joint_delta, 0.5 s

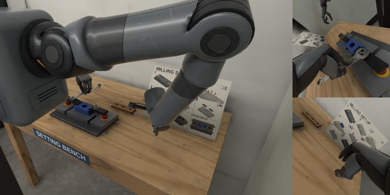R joints -12 110 -49 133 -20 -29 118, 360 -341 139, 0 0 -100, 100 0 0, 39, tips 17 19 123, 26 75 125, 6 74 125, -13 40 67. L joints 43 45 -47 73 101 -76 -85, 567 192 104, 1 -4 -100, 27 96 -3, 14, tips 17 -30 123, 25 -61 125, 6 -61 124, -14 -43 56. Torso joints 856. Base. Camera -251 -511 637, 82 31 -49, 36 -93 2

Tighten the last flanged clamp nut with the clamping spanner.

R500501500500498501502501t500500500i500501500m500500500r500500499 L528467486466500445431486t502485495i499508497m500506497r500500500 B500500500
